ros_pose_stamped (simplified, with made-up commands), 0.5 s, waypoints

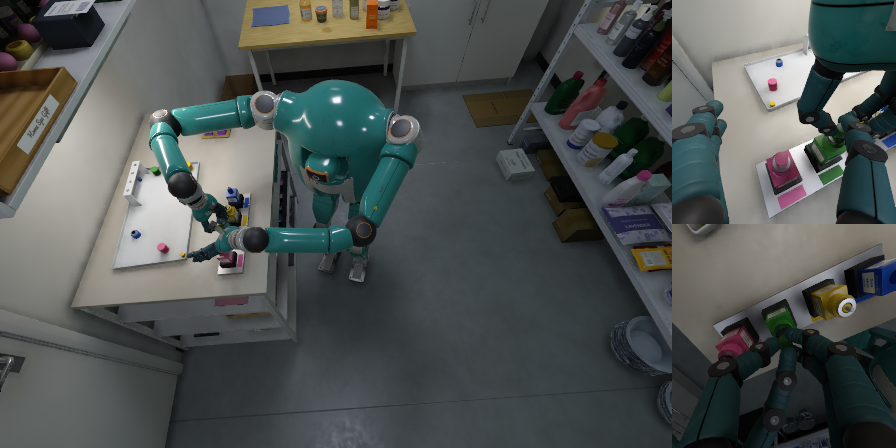R 409 -288 990, -10 1 -99, -99 -2 10, 5, tips 0 -13 146, 12 9 147, -12 10 147. L 480 -282 1010, -1 -88 -47, -100 5 -7, 126, tips 0 75 146, 12 -74 147, -12 -74 147. Base. Camera 793 305 1874, -48 -21 -85, -32 95 -5
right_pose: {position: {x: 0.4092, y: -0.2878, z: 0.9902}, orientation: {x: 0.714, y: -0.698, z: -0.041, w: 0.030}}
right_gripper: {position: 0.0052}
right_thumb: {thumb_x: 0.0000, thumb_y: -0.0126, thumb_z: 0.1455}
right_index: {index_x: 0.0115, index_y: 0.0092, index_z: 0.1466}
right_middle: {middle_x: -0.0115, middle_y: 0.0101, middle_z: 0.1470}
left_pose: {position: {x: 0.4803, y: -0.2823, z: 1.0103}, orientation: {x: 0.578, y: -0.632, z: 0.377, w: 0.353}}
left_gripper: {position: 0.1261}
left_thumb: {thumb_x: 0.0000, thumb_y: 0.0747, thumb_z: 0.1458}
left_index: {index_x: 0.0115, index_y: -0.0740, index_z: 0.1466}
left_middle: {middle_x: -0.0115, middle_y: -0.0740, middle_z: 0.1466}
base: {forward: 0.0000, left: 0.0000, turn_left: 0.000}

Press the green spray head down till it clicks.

right_pose: {position: {x: 0.4091, y: -0.2880, z: 0.9896}, orientation: {x: 0.714, y: -0.698, z: -0.041, w: 0.030}}
right_gripper: {position: 0.0000}
right_thumb: {thumb_x: 0.0000, thumb_y: -0.0084, thumb_z: 0.1441}
right_index: {index_x: 0.0115, index_y: 0.0064, index_z: 0.1457}
right_middle: {middle_x: -0.0115, middle_y: 0.0060, middle_z: 0.1458}
left_pose: {position: {x: 0.4813, y: -0.2862, z: 1.0020}, orientation: {x: 0.578, y: -0.632, z: 0.377, w: 0.353}}
left_thumb: {thumb_x: 0.0000, thumb_y: 0.0746, thumb_z: 0.1458}
base: {forward: 0.0000, left: 0.0001, turn_left: 0.000}
